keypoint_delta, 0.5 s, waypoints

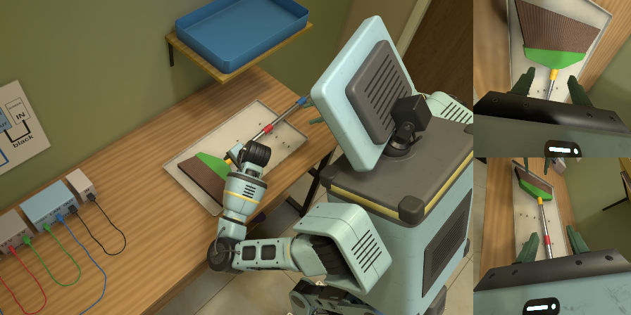R 329 1080 980, -89 44 -11, -44 -78 45, 55. L 63 1165 800, -28 88 38, -64 -46 61, 65. Base. Camera 1285, 5 81 58, 100 -6 0

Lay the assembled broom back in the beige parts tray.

R500500500 L510491474490484510484497515 B500500500
